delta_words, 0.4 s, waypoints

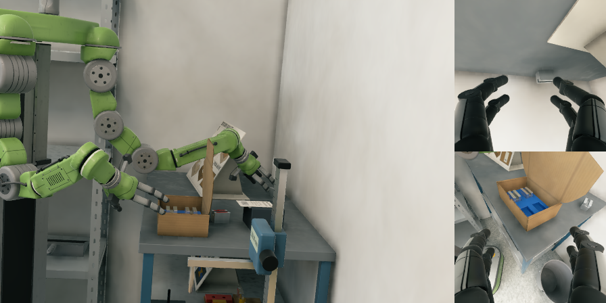R -208 423 1634, 45 57 69, 88 -13 -46, 126, tips 18 -74 147, 18 74 147, -18 74 147, -18 -74 147. L 175 454 2241, 59 65 47, -53 -12 84, 73, tips 18 45 146, 18 -45 147, -18 -45 146, -18 45 147. Base. Camera 537, 1 15 99, 100 -8 0

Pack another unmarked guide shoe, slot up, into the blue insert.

R right 0 tipaway 0 L right 71 down 10 away 105 tipaway 7 ccw 15 tipright 6 open 1t500500500i500500500m500499500r500501499 B500500500
